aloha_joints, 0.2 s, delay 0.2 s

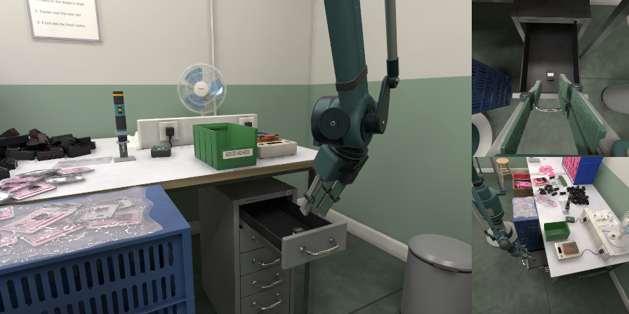R joints -20 50 154 28 80 108, 779 425 150, 0 50 -87, 100 0 0, 42. Torso joints 87. Camera 246 -167 467, 42 88 -22, 90 -44 -2
[-0.351, 0.868, 2.679, 0.493, 1.395, 1.882, 0.25, 0.087]

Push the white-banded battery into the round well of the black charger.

[-0.428, 0.957, 2.690, 0.395, 1.394, 1.967, 0.34, 0.087]
